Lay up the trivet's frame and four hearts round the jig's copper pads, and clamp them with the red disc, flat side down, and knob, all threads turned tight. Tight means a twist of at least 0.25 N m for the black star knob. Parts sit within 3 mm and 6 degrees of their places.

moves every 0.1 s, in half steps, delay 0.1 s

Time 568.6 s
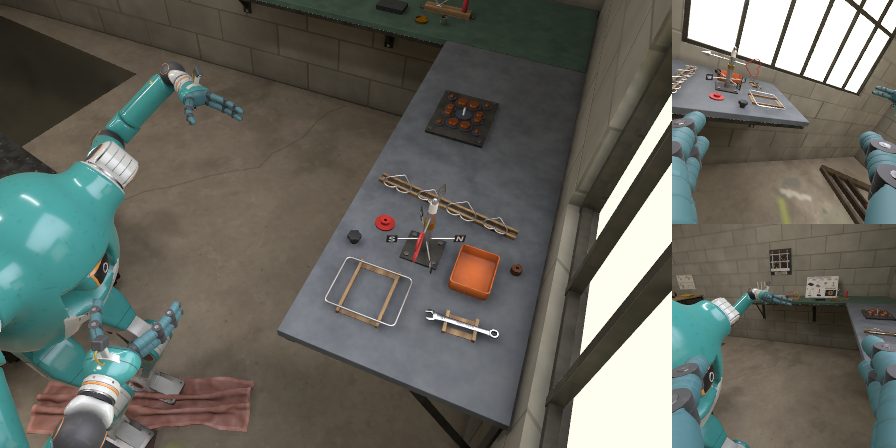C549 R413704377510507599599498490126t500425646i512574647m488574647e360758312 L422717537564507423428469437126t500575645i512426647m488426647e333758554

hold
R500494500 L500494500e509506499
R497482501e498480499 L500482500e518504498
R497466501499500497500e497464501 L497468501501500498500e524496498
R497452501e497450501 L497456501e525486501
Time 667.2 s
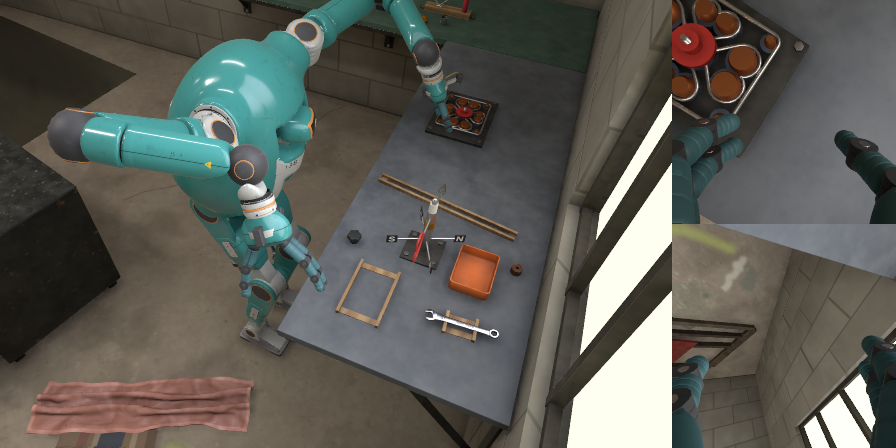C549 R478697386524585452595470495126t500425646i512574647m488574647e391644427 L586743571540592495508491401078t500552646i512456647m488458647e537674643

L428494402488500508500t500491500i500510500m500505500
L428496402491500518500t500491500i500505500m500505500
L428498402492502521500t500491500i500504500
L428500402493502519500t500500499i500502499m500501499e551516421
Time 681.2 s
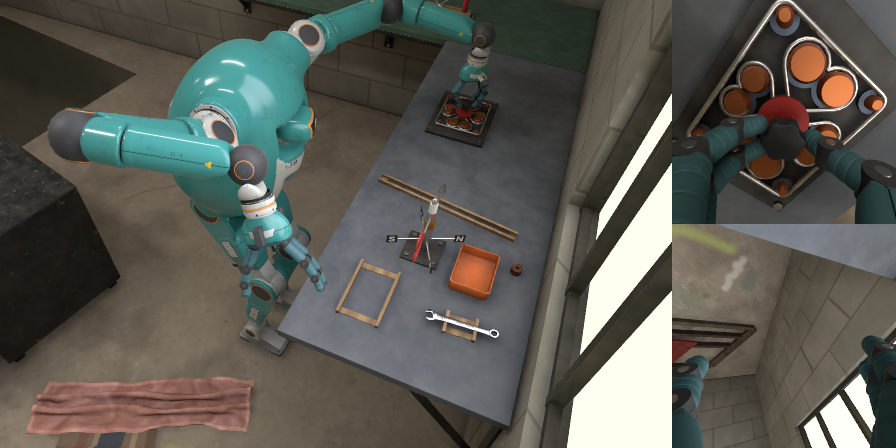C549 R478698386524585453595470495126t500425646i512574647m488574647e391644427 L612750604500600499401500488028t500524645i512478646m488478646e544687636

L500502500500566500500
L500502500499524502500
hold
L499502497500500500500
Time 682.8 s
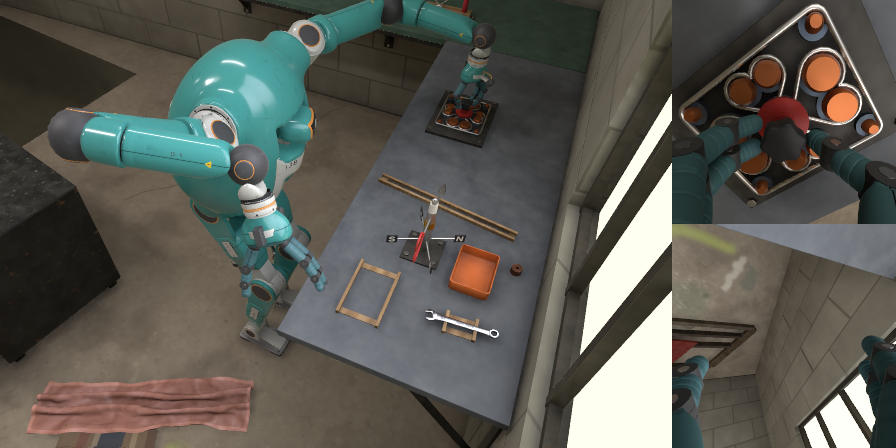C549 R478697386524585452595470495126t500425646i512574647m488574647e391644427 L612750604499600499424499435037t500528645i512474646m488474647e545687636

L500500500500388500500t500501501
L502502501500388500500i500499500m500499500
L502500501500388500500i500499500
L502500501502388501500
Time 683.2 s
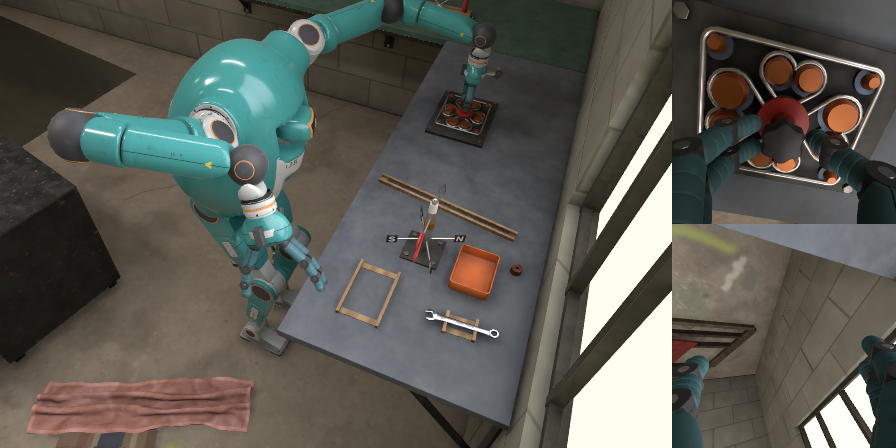C549 R479698386524585453595470495126t500425646i512574647m488574647e391644426 L612750604500600499497499400038t500528646i512473646m488473647e545687636

L502500501502388501500
L502500501500388500500
L499500502500388500500
L499500502500388500500
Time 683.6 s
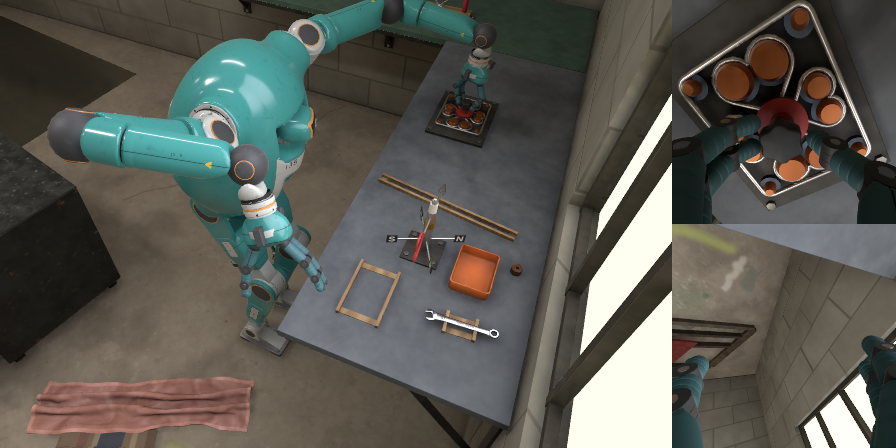C549 R479698386524585453595470495126t500425646i512574647m488574647e391644426 L613750604500600499572499430039t500528646i512473646m488473647e545687636

L500500500502388501500
L500500500502388501500e501492498
L499500502500388500500
L499500502500388500500
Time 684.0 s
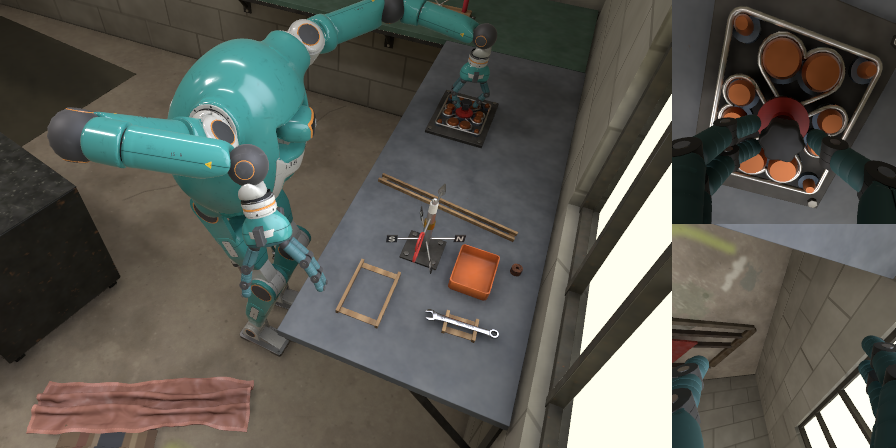C549 R479698386524585453595470494126t500425646i512574647m488574647e391644427 L613750604500600499600500496039t500528646i512473646m488473647e545686636

L499500502500388500500
L500500500500388500500
L500500500500388500500
L498500499499388502500
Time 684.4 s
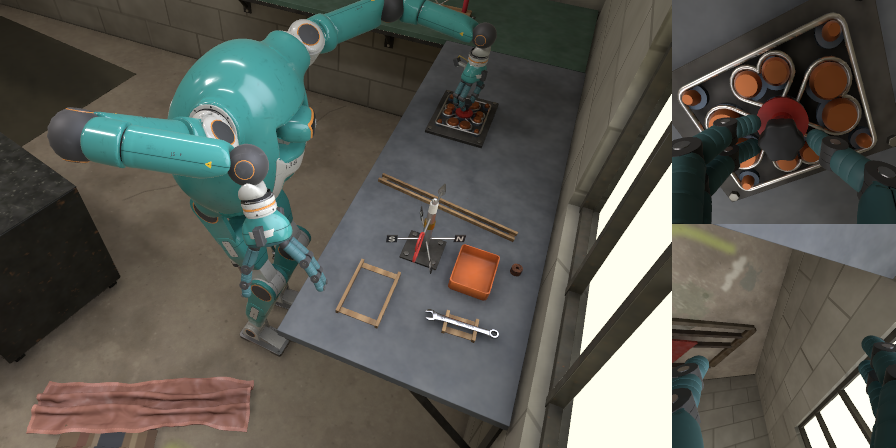C549 R479698386524585452595470495126t500425646i512574647m488574647e391644427 L613750605500600499563501578039t500528646i512473646m488473647e545685636

L497500501501388503500
L497500501502388501500
L499500497500388500500
L500500500500396500500e500492500
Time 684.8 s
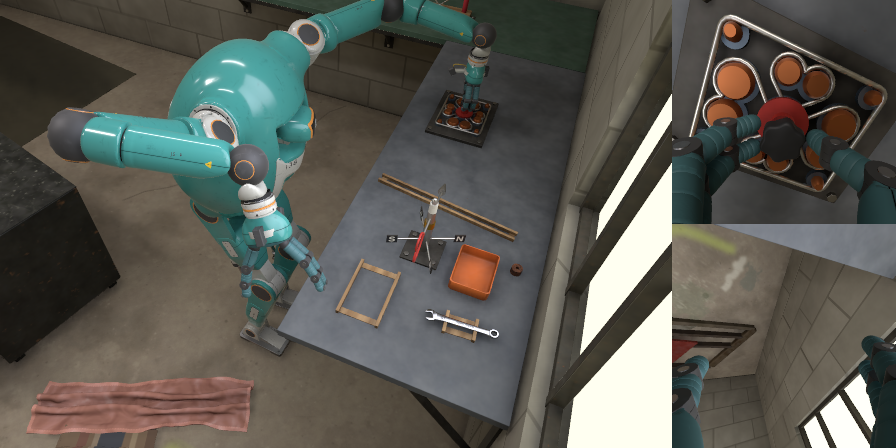C549 R479698386524585452595470495126t500425646i512574647m488574647e391644427 L612750605500600499485501599039t500528646i512473646m488473647e544685636

L500500500500434500500
L500500500500476500500
hold
hold
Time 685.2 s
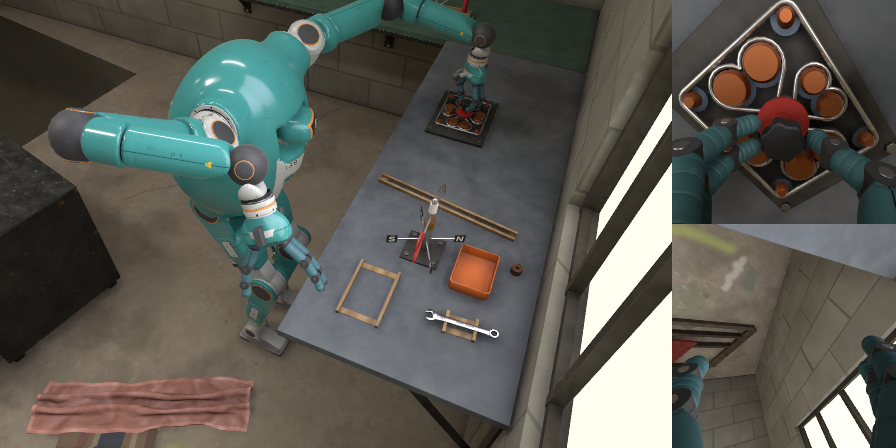C549 R479698386524585453595470495126t500425646i512574647m488574647e391644427 L612750605500600499457501590039t500528646i512473646m488473647e544684636

L500500500500502500500t500495500i500504500m500505500
Li500505500
L500500500500504500500t500494500m500505500
L500500500500506500500t500499500i500505500m500501500
L500500500500512500500t500495498i500503499m500504499
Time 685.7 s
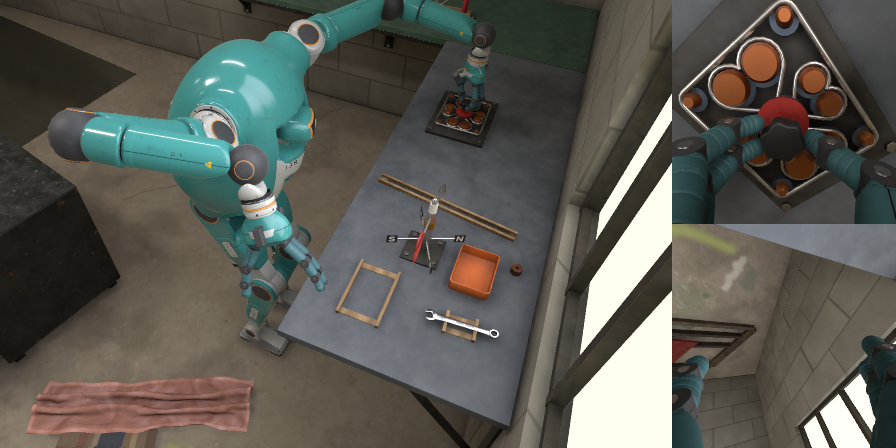C549 R479698386524585452595470495126t500425646i512574647m488574647e391644427 L612750605500600499459501591032t500525646i512476647m488476647e544684636

L500502500500526500500t500486495i500509497m500510497
L500502500500560500500t500479492i500515495m500516495
L500500500500592500500t500478491i500516495m500517494
L500500500500608500500i500516495
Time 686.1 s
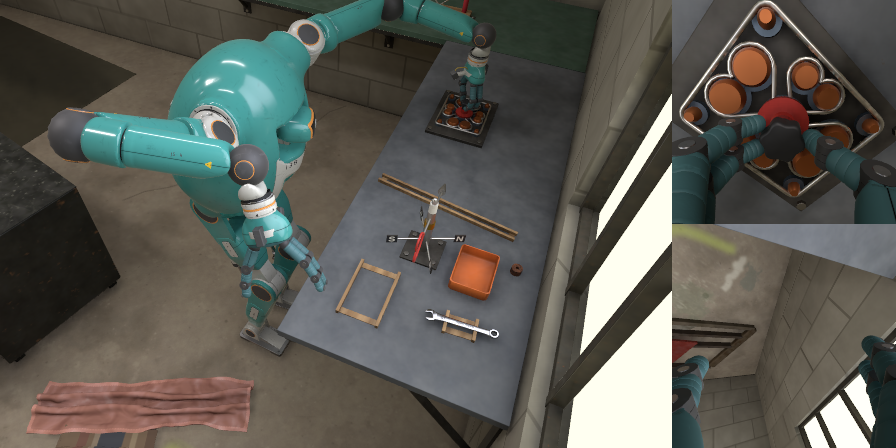C549 R479698386524585453595470495126t500425646i512574647m488574647e391644427 L612750605500600499490501599029t500523645i512477646m488477647e545685636

L502500501500610500500
L502500501500610500500
L500500500500610500500
L500500500498612499500
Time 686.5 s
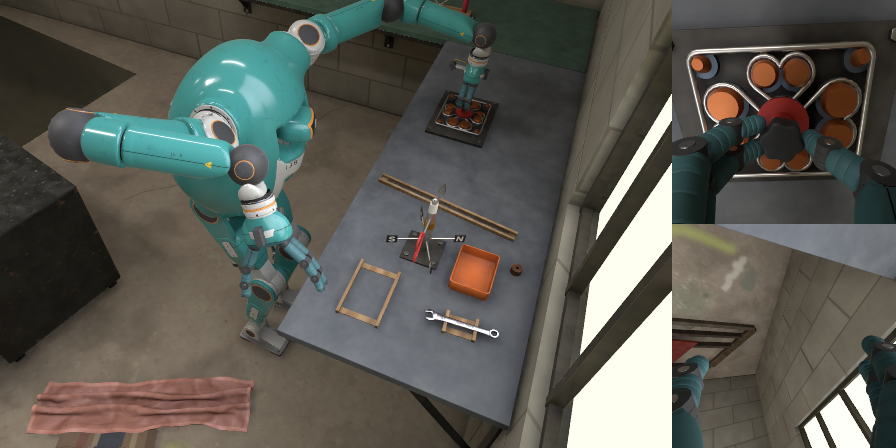C549 R478698386524585453595470495126t500425646i512574647m488574647e391644427 L612750605499600499565501576029t500523645i512477646m488477646e545686636

L501500498498612499500
L501500498500610500500
L500500500501610498500
L500500500498610499500
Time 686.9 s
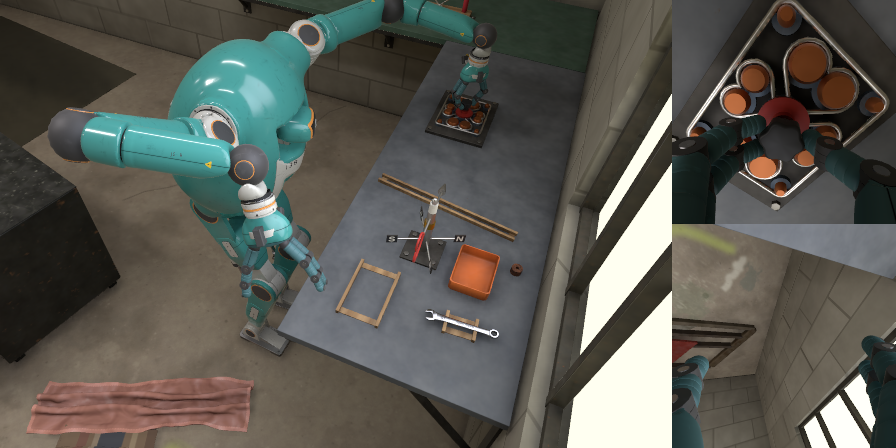C549 R479698386524585453595470495126t500425646i512574647m488574647e391644427 L613750604499600499599501514029t500523645i512477646m488477646e545686636

L500500500498612499500e500498500
L500500500500610500500
L500500500501610498500
L500500500498610499500
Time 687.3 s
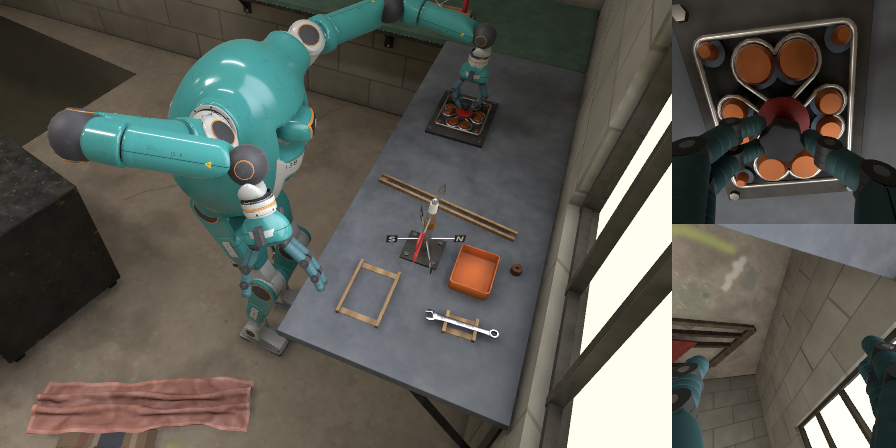C549 R478698386524585452595470495126t500425646i512574647m488574647e391644427 L612750604499600499571500430029t500523645i512477646m488477646e545687636

L500500500498610499500
L500500500498610499500
L500500500498612499500
L500500500500612500500
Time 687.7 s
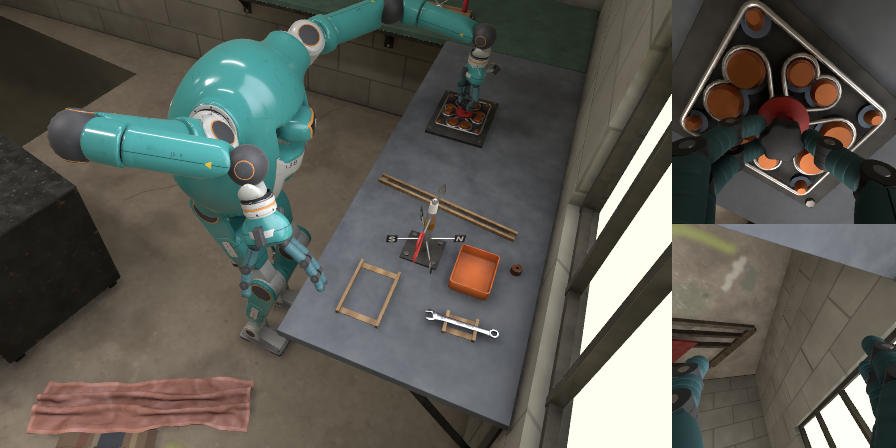C549 R478698386524585453595470495126t500425646i512574647m488574647e391644427 L612750604499600499497499400029t500523645i512477646m488477646e545687636

L500500500500610500500
L500500500498610499500
L500500500498610499500e497494503
L500500500498610499500
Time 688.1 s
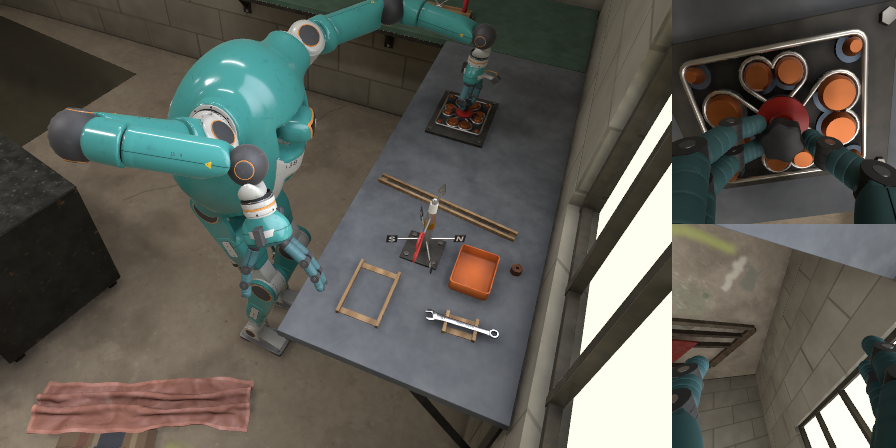C549 R478698386524585453595470495126t500425646i512574647m488574647e391644427 L612750604499600499432499427029t500523645i512477646m488477646e545688636

L500500500498612499500
L500500500500612500500
L500500500500604500500
L501500498499564502500
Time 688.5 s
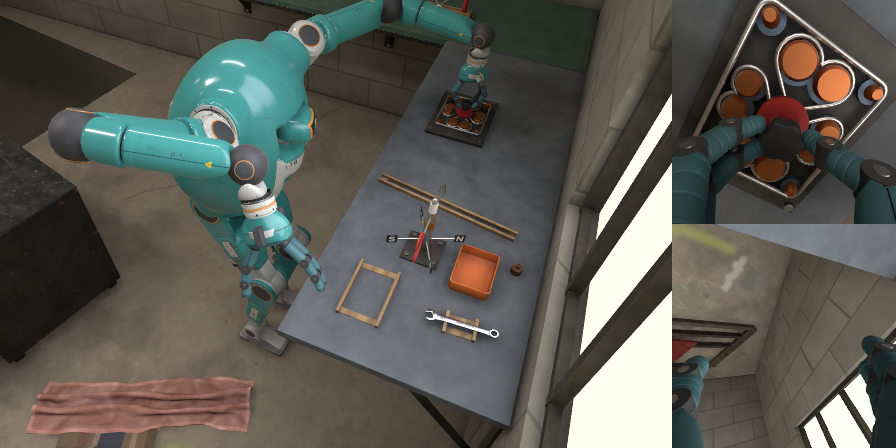C549 R479697386524585453595470495126t500425646i512574647m488574647e391644427 L612750604500600499400500509029t500523645i512477646m488477646e544687637

L501500498499524502500
hold
hold
L501500498500498500500t500484494i500512496m500513496
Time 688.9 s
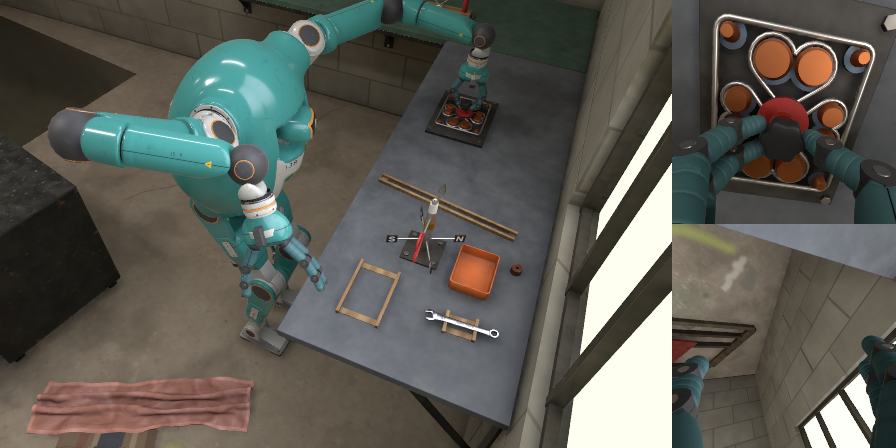C549 R478697386524585452595470495126t500425646i512574647m488574647e391644427 L612750605499600499404500529029t500523645i512477646m488477646e544687637

L501500498500496500500t500494499i500504499m500504499
L501500498500494500500t500501500i500499500m500499500
L501500498500486500500t500502500i500498500m500498500
L501500498500448500500t500503499i500496500m500497500
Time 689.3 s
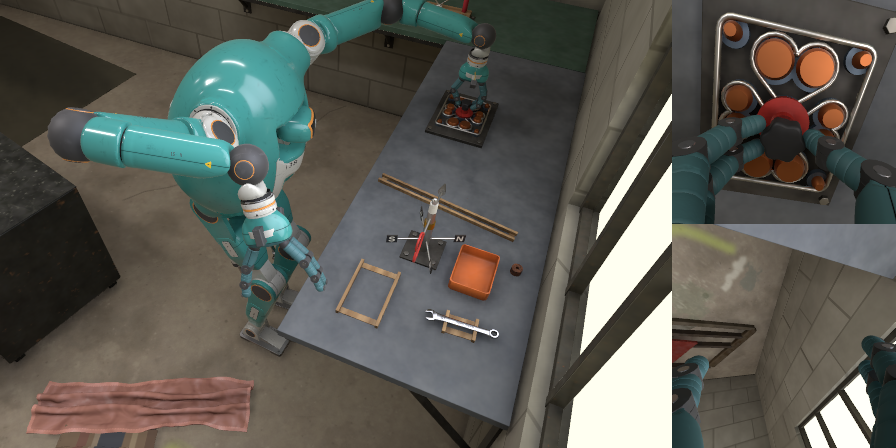C549 R478698386524585452595470495126t500425646i512574647m488574647e391644427 L612750604500600499403500523033t500526646i512476646m488476646e544687637

L501500498500410500500m500497500
L501500498502392501500i500498500
L500500500502388501500
L500500500500386500500m500499500
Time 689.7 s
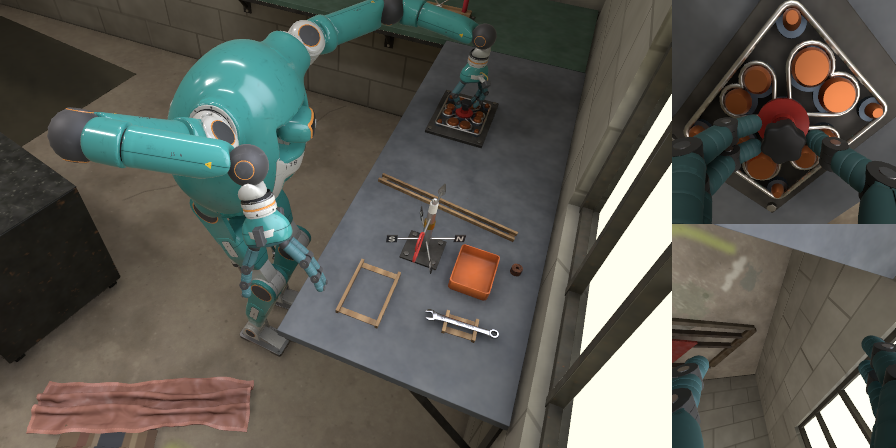C549 R479698386524585453595470495126t500425646i512574647m488574647e391644427 L612750604500600499412499452037t500528645i512473646m488473647e545687636

L500500500500386500500t500501501i500499500e500492500
L502500501500388500500
L502500501500388500500
L502500501500388500500
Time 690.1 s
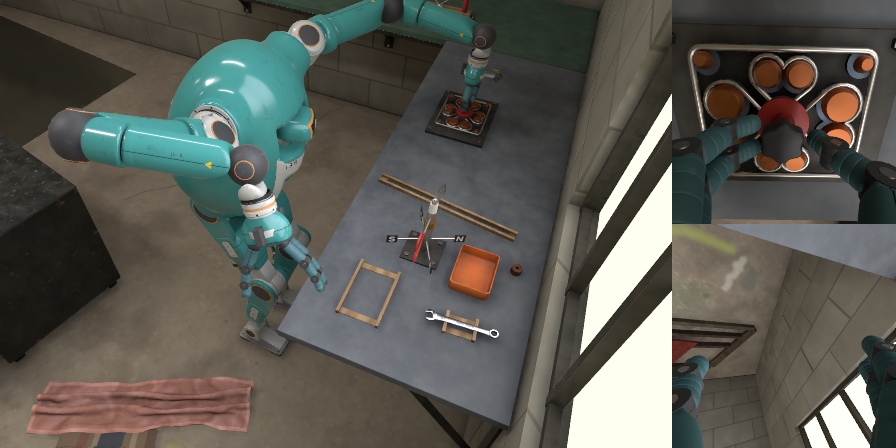C549 R479698386524585453595470494126t500425646i512574647m488574647e391644427 L612750604500600499466499406039t500529645i512473646m488473647e545687636

L502500501500388500500
L500500500500388500500
L500500500502386501500
L502500501501388503500
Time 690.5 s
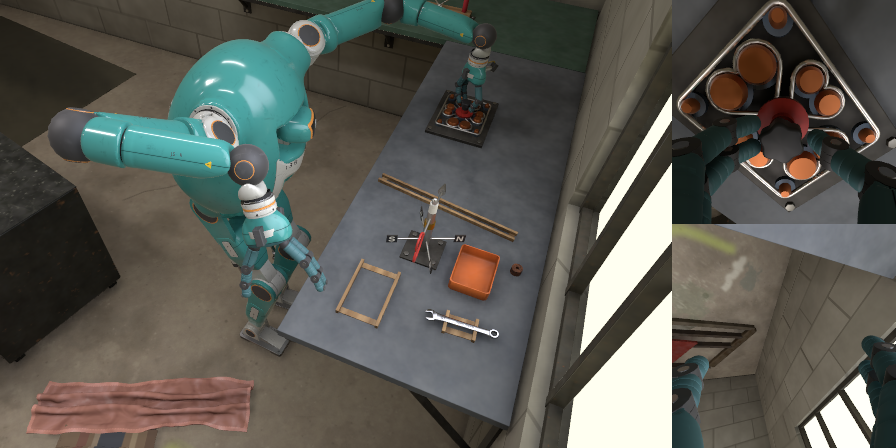C549 R478698386524585452595470495126t500425646i512574647m488574647e391644427 L613750604500600499557499418039t500529646i512472646m488473647e545687636

L502500501500388500500
L499500502500388500500
L499500504500388500500
L499500502502388501500e501492498
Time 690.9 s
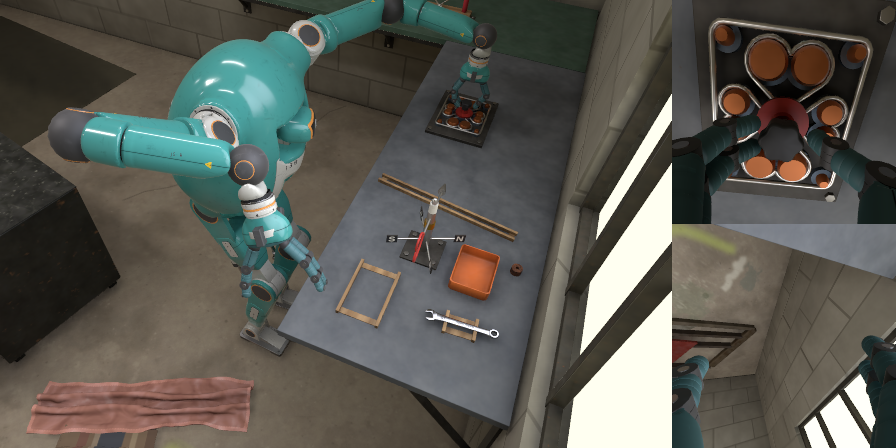C549 R478698386524585453595470495126t500425646i512574647m488574647e391644427 L613750605500600499599500486039t500529646i512472646m488473647e545687636

L500500500502388501500
L500500500500386500500
L497502501500388500500
L497500501500388500500
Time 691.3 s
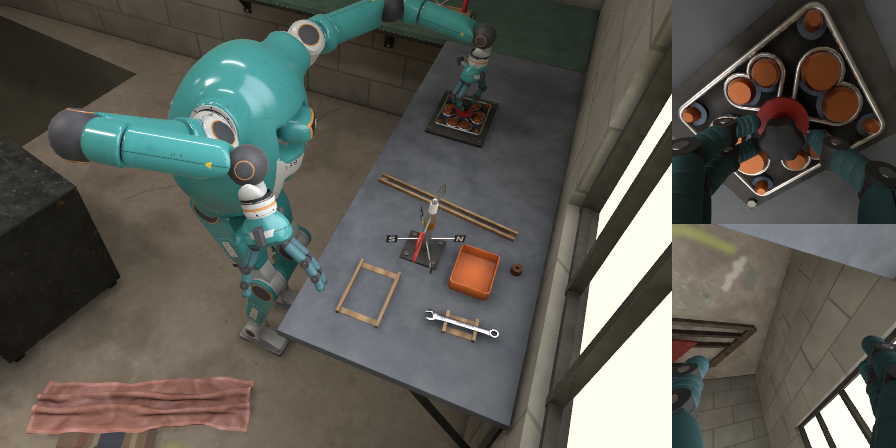C549 R479698386524585453595470495126t500425646i512574647m488574647e391644427 L613751605500600499583501556039t500529646i512472646m488473647e545686636

L500498500500388500500
L500498500500386500500
L498500499502388501500
L498500499501388503500
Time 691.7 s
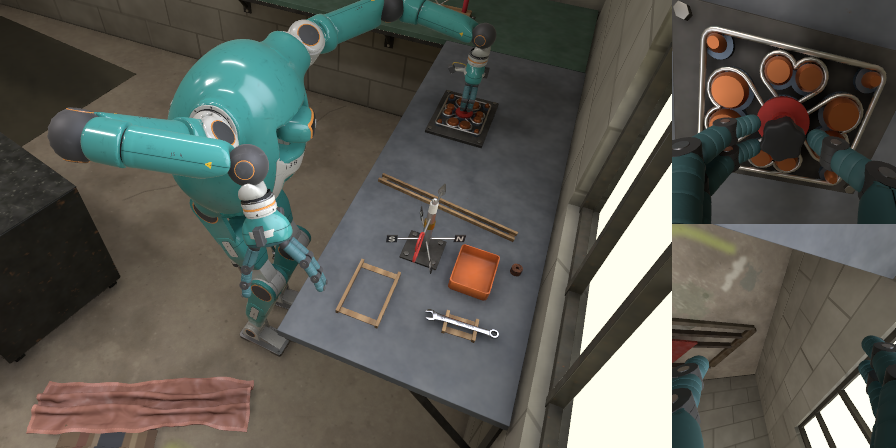C549 R479698386524585453595470495126t500425646i512574647m488574647e391644427 L612750605500600499504501600039t500529646i512472646m488473647e544685636

L498500499500396500500
L500500500500432500500
hold
hold
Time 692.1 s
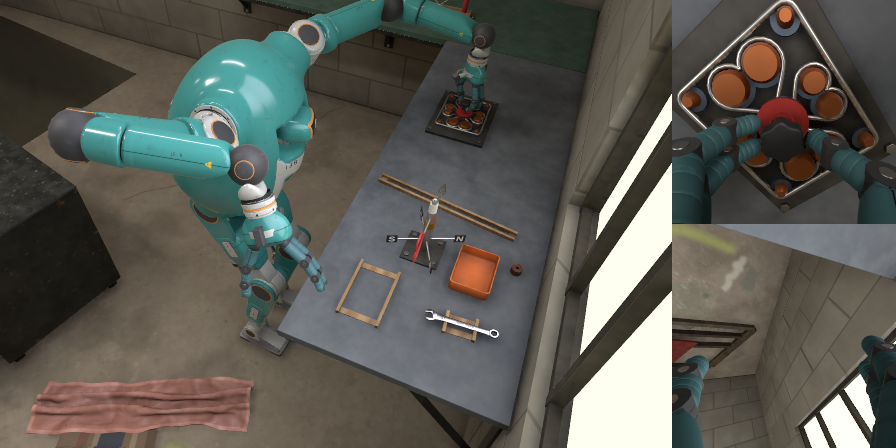C549 R478698386524585453595470495126t500425646i512574647m488574647e391644427 L612750605499600499455501589039t500529646i512472646m488473647e545685636

hold
Lt500495500i500504500m500505500
L500500500500502500500
L500500500500504500500t500495500i500504500m500505500
L500500500500504500500t500500499i500504500m500501500
L500500500500512500500i500504501
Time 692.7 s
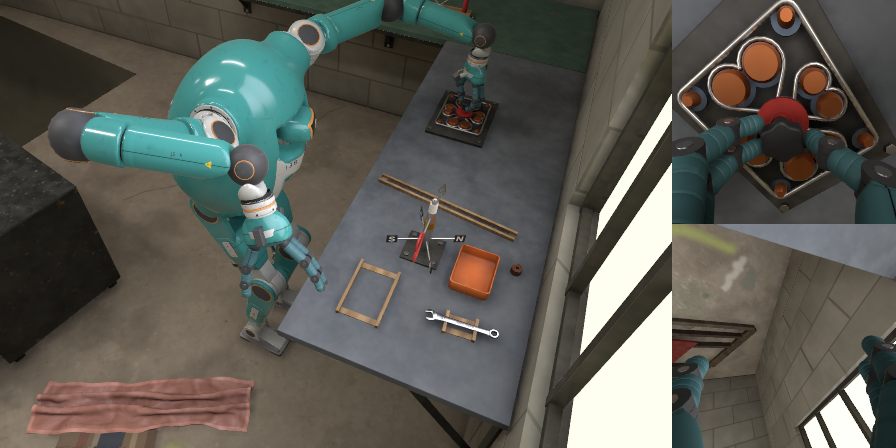C549 R479698386524585453595470495126t500425646i512574647m488574647e391644427 L612750605499600499457501590033t500525646i512475646m488476647e545685636

L500500500500528500500t500491497i500505499m500506498e501492498
L500502500500560500500t500482495i500510497m500512497
L499500502498592499500t500482495i500511496m500513496
L502500501498608499500t500485495
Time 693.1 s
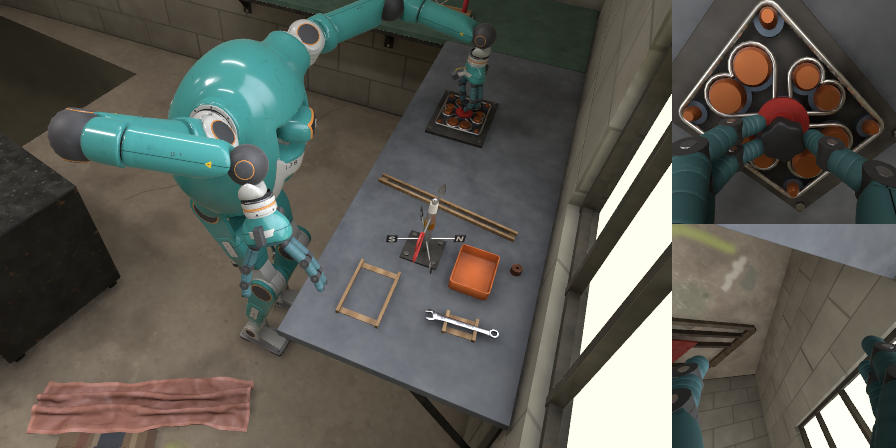C549 R479697386524585452595470495126t500425646i512574647m488574647e391644427 L612750605499600499488501599030t500524645i512477647m488477646e545685636

L502500501500612500500
L501500498500612500500t500485495i500512496m500513496
L501500498500610500500
L500500500498610499500
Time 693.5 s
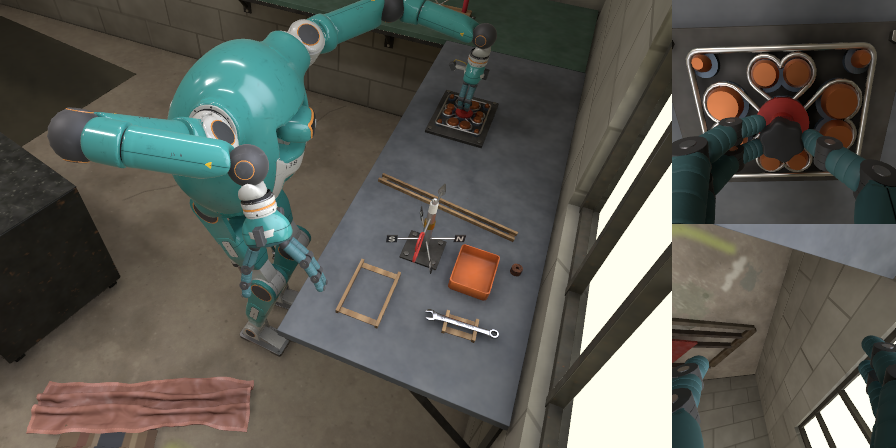C549 R479698386524585453595470495126t500425646i512574647m488574647e391644427 L612750605499600499564501577029t500523645i512477647m488477646e545686636

L500500500498612499500
L500500500500612500500
L501500498500610500500
L501500498500610500500
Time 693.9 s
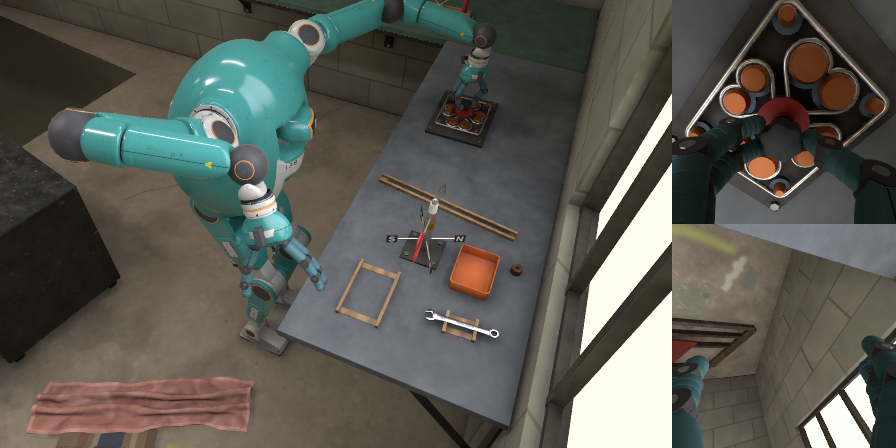C549 R479698386524585453595470495126t500425646i512574647m488574647e391644427 L613750604499600499600501505029t500523645i512477647m488477646e545686636

L500500500498610499500
L500500500498612499500
L500500500500612500500
L500500500500610500500e501496498
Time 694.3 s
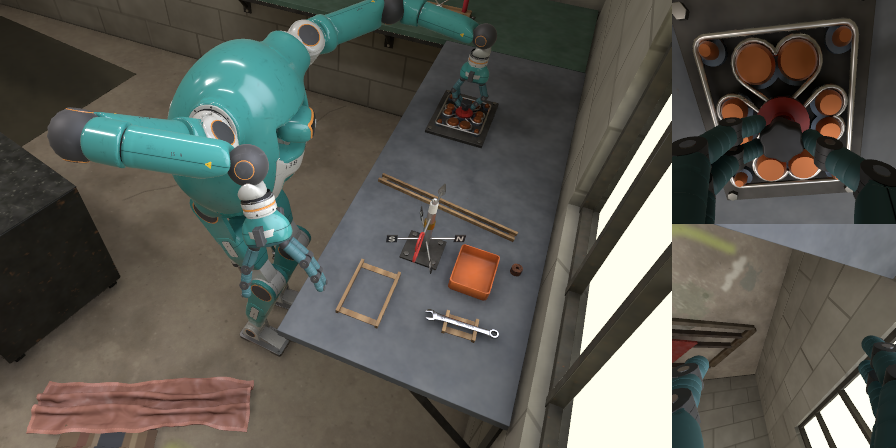C549 R478698386524585453595470495126t500425646i512574647m488574647e391644427 L612750604499600499572500430029t500523645i512477647m488477646e545687636

L500500500498610499500
L500500500498612499500
L500500500498612499500t500483494i500514495m500515495
L500500500500612500500t500480493i500516495m500516495
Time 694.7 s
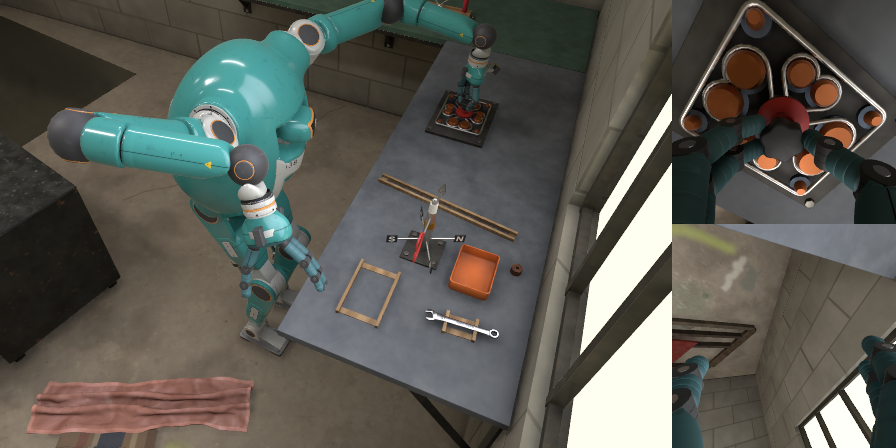C549 R478698386524585453595470495126t500425646i512574647m488574647e391644427 L612750604499600499497499400029t500523645i512477646m488477646e545687636

L500500500501610498500t500479492i500516494m500517494
L500500500498610499500
L500500500498612499500
L500500500500612500500
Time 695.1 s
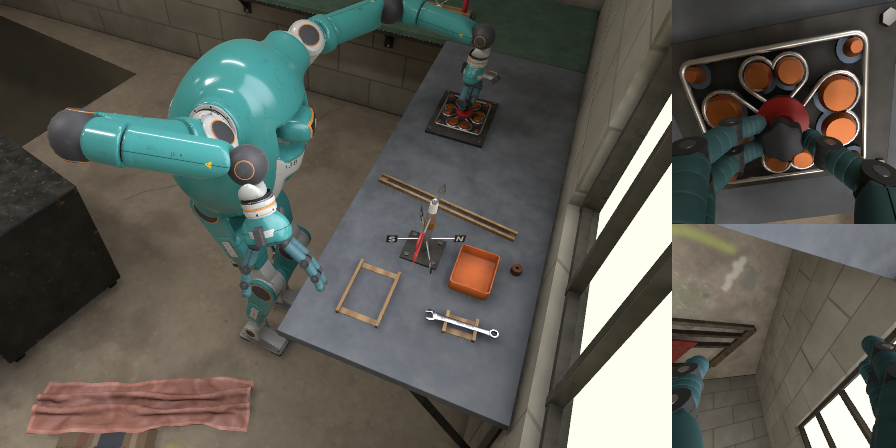C549 R478698386524585453595470495126t500425646i512574647m488574647e391644427 L612751604499600499425498434029t500523645i512477646m488477646e545687636

L500500500500610500500
L500500500498612499500
L500500500498604499500
L500500500500566500500
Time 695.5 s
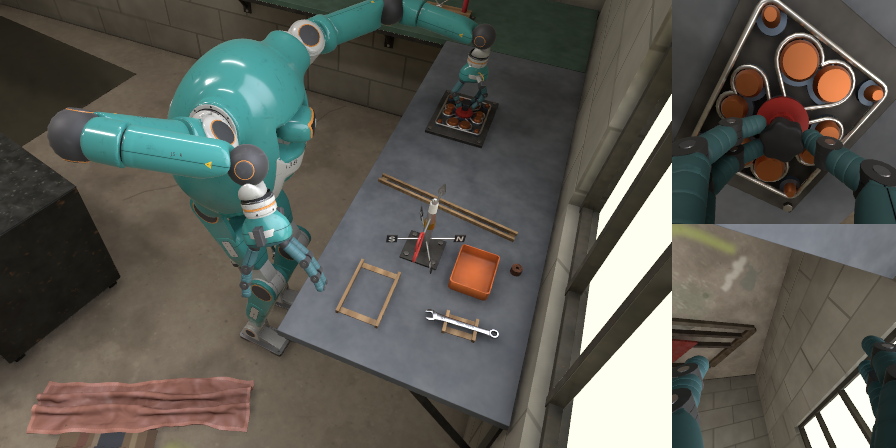C549 R479698386524585453595470495126t500425646i512574647m488574647e391644427 L612751604500600499400500509029t500523645i512477646m488477646e544688637

L501500498500524500500
hold
hold
Lt500489497i500508498m500508498
L501500498500498500500t500501500i500501500m500501500
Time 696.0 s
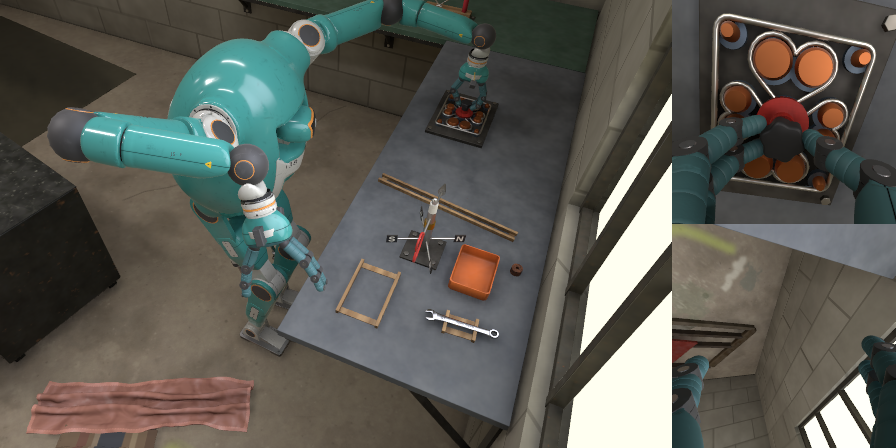C549 R478697386524585452595470495126t500425646i512574647m488574647e391644427 L612751605499600499404500528029t500523645i512477646m488477646e544688636

L501500498500494500500t500502500i500499500m500499500
L501500498500486500500t500502500i500497500m500497500
L499502497500452500500t500502500i500497500m500497500e500492500
L501500498500416500500i500497500
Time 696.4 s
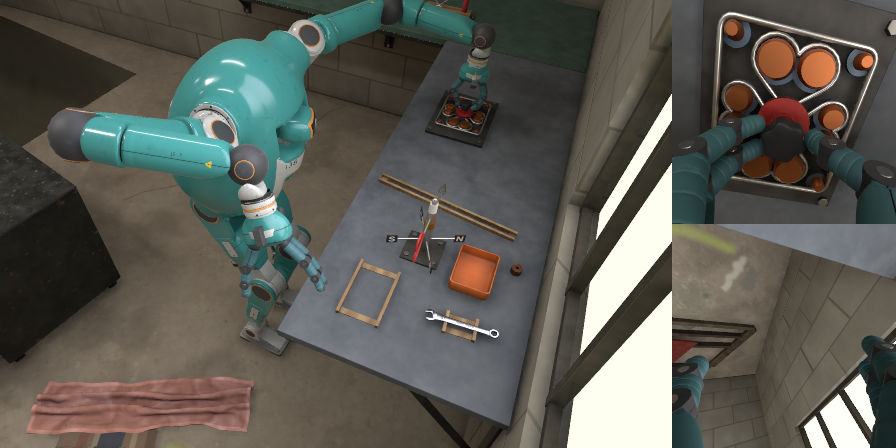C549 R479698386524585452595470495126t500425646i512574647m488574647e391644427 L612751604499600499402500519034t500527645i512475646m488475646e545687636

L502498501500400500500
L500500500500396500500m500499500
L500502500502394501500t500501500m500499500
L502500501502394501500m500499500
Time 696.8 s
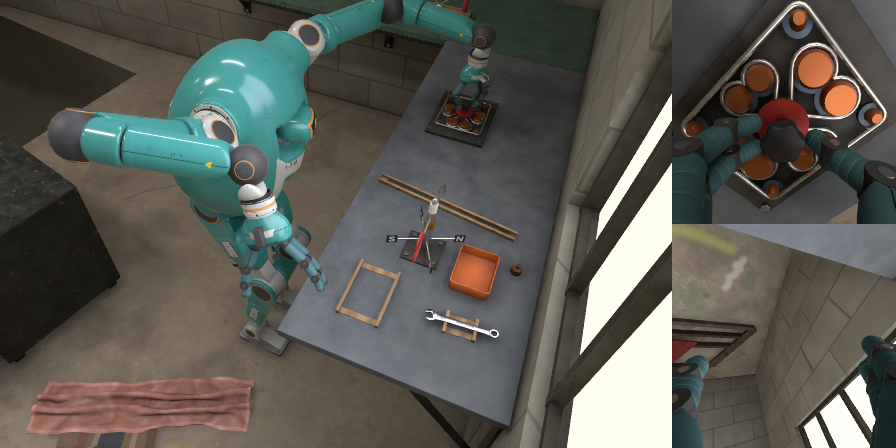C549 R479698386524585453595470495126t500425646i512574647m488574647e391644427 L612751604500600499415499448037t500528645i512473646m488473647e545687636

L502500501500394500500t500501500i500499500m500499500
L502500501500396500500
L500500500500396500500
L500500500502396501500
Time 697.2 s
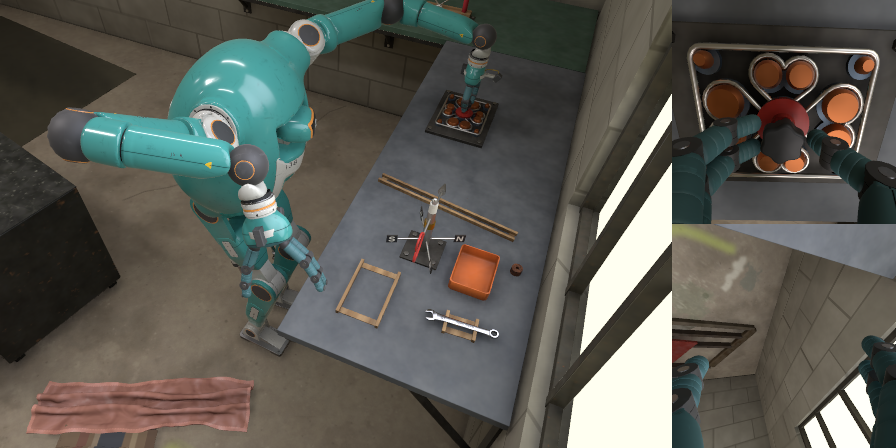C549 R479698386524585453595470495126t500425646i512574647m488574647e391644427 L612751604499600499476499403039t500528645i512472646m488473647e545687636

L502500501502394501500
L502500501500394500500
L502500501500396500500e500492500
L499500502500396500500
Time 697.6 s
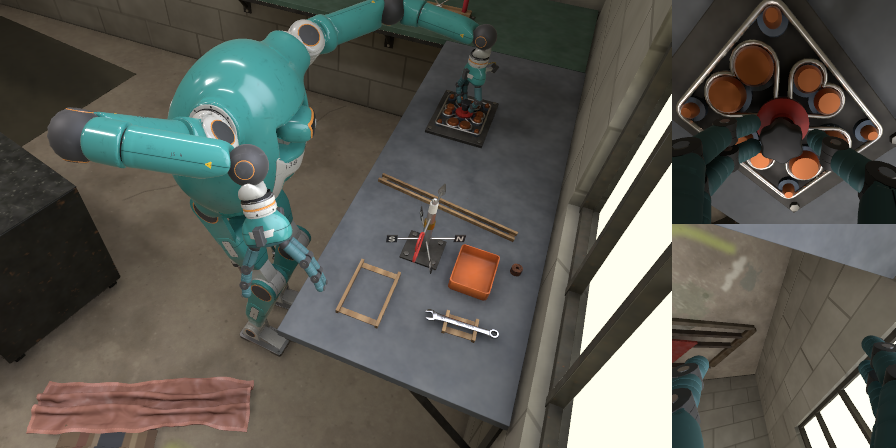C549 R479698386524585453595470495126t500425646i512574647m488574647e391644427 L613751604500600499543499410039t500528645i512472646m488473647e545687636

L499500502500394500500
L499498502502394501500
L500500500501396503500
L500500500500396500500
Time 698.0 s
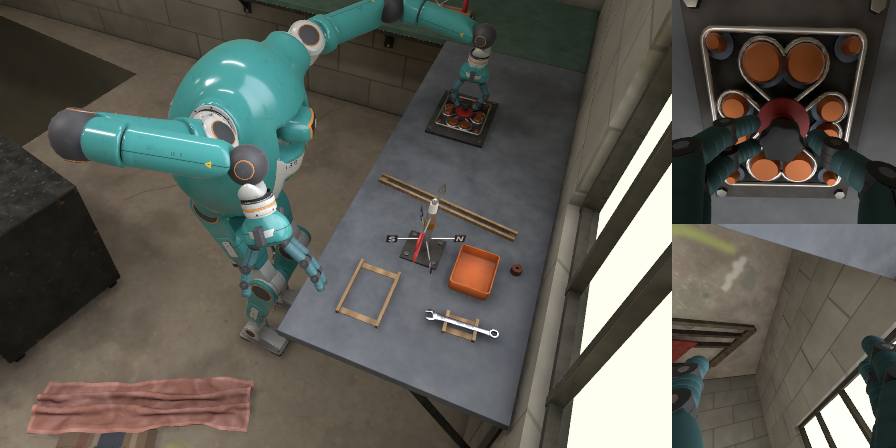C549 R478697386524585452595470494126t500425646i512574647m488574647e391644427 L613751605499600499597500475039t500528645i512472646m488473647e545686636

L500500500500396500500
L499500502500396500500
L499500502502396501500
L499500502502394501500
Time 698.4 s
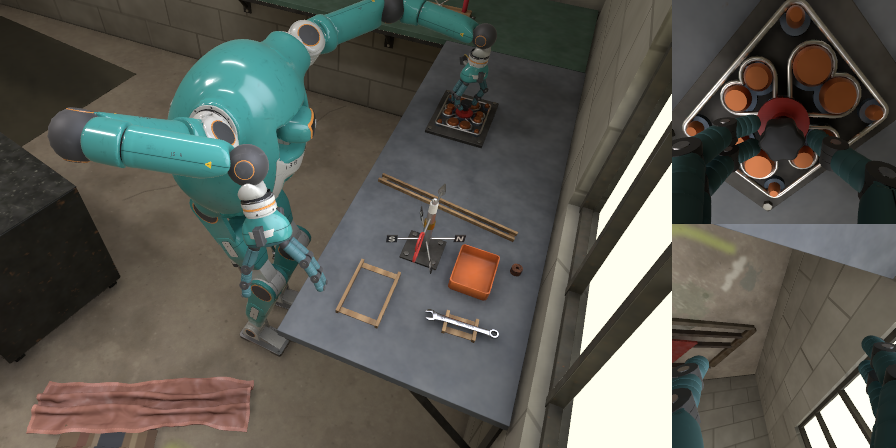C549 R478698386524585452595470495126t500425646i512574647m488574647e391644427 L613751605500600499591501541039t500528645i512472646m488473647e545686636

L498500499500394500500
L498500499500396500500
L498500499500396500500e503492497
L500502500500394500500
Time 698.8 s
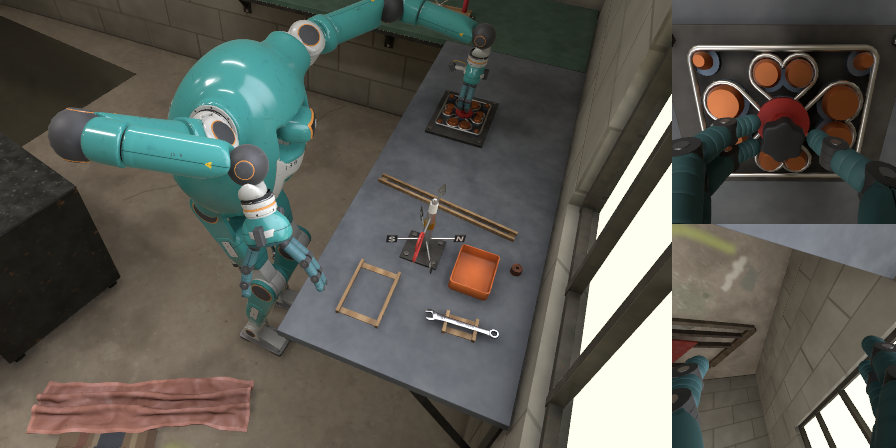C549 R479698386524585453595470495126t500425646i512574647m488574647e391644427 L612751605500600499527501596039t500528645i512472646m488473647e545685636

L500500500500394500500
L498502499499402502500
L498498499500440500500
L500498500500478500500
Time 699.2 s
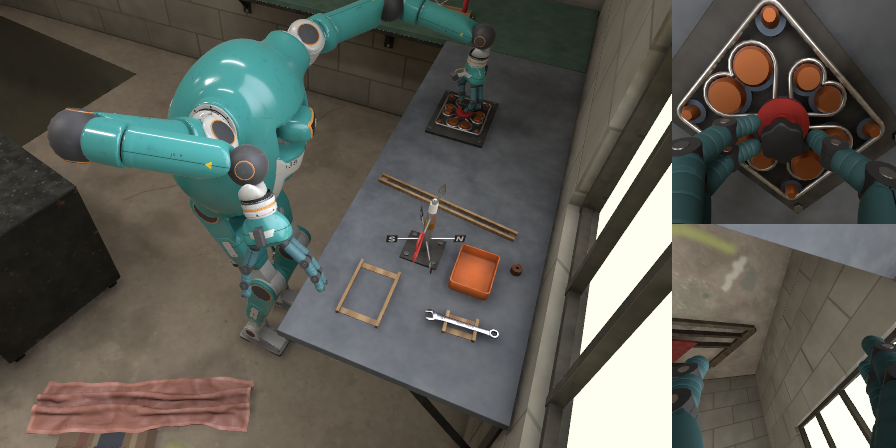C549 R479698386524585453595470495126t500425646i512574647m488574647e391644426 L612751605499600499456501590039t500528645i512472646m488473647e544685636

hold
hold
Lt500496500i500504500m500504500
L500500500500502500500t500495500i500505500m500505500
L500500500500504500500t500495500m500505500
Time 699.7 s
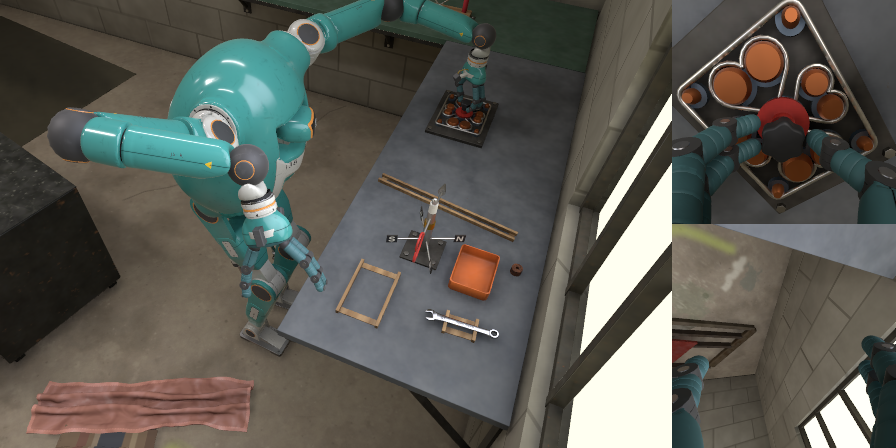C549 R479698386524585453595470495126t500425646i512574647m488574647e391644427 L612751605499600499453501588038t500528645i512473646m488473647e544685636

L500500500500506500500t500501500i500505500m500505500
L500500500500512500500t500496499i500502499m500503499
L500502500500526500500t500488496i500508497m500508497
L499502502500560500500t500479492i500513495m500513495
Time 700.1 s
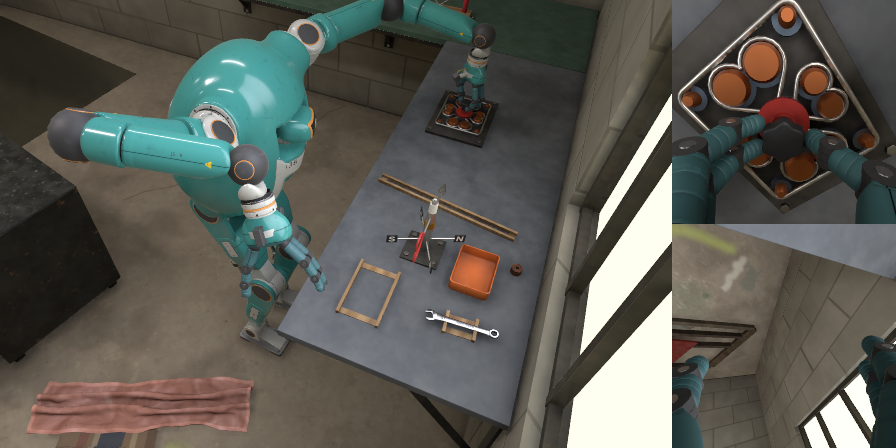C549 R479698386524585453595470495126t500425646i512574647m488574647e391644427 L612751605499600499460501591032t500526646i512477646m488477647e545685636

L500500500500594500500t500478491i500516495m500516495
L502500501500608500500t500479492
L502500501500612500500
L500500500498612499500
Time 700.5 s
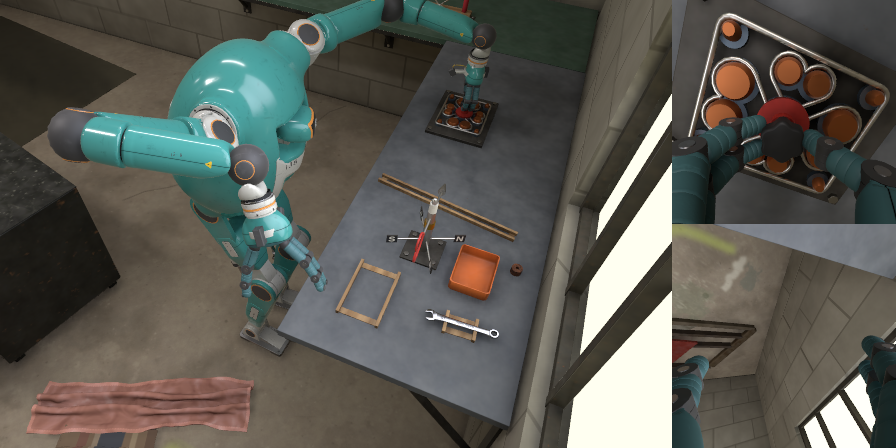C549 R479698386524585453595470495126t500425646i512574647m488574647e391644427 L612751605499600499526501597029t500523645i512477646m488477646e545686636

L500500500498612499500
L500500500500612500500
L500500500501612498500
L500500500500610500500e501496498
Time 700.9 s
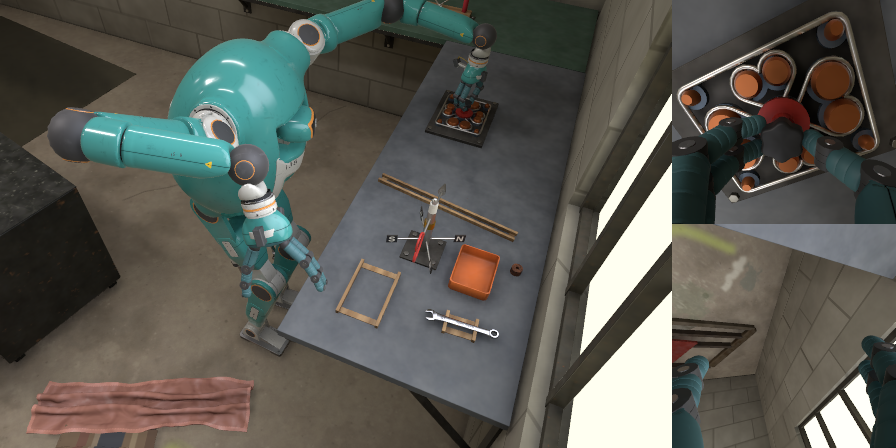C549 R479698386524585453595470495126t500425646i512574647m488574647e391644427 L613751605499600499589501546029t500523645i512477646m488477646e545687636

L500500500500612500500
L501500498498612499500
L500500500498612499500
L500500500500610500500
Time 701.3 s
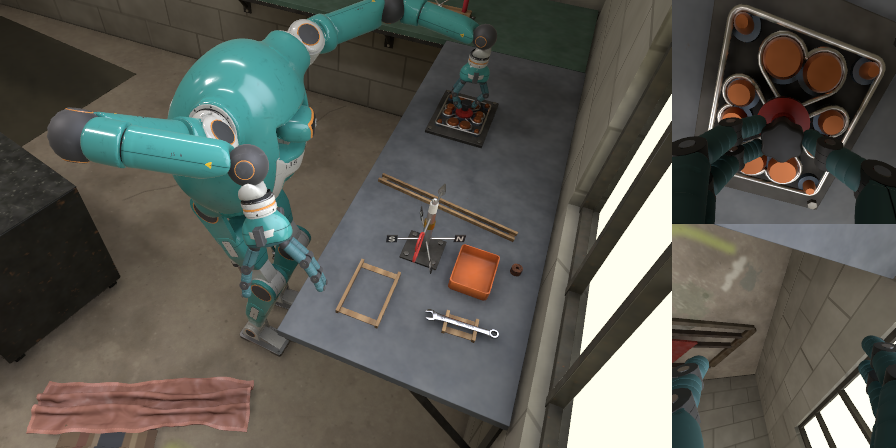C549 R479698386524585453595470495126t500425646i512574647m488574647e391644426 L613751604499600499594500466029t500523645i512477646m488477646e545686636

L500500500501612498500
L500500500498612499500
L500500500498610499500
L500500500498612499500
